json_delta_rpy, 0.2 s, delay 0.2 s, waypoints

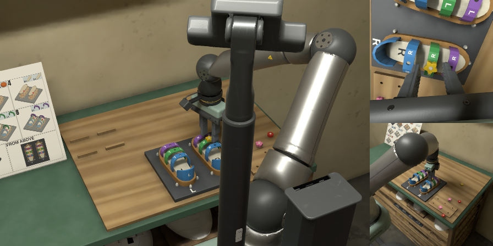R 471 -85 101, -2 0 -100, 95 31 -2, 34. Base. Camera -688 532 1141, 72 -33 -61, -42 -91 -1

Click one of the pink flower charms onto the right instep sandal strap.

{"arm": {"position": {"x": -17.0, "y": -24.8, "z": 13.9}, "rotation": {"roll": 0.0, "pitch": -0.1, "yaw": -10.5}}, "base": {"forward": 0.0, "left": -0.4, "turn_left": 0.0}}
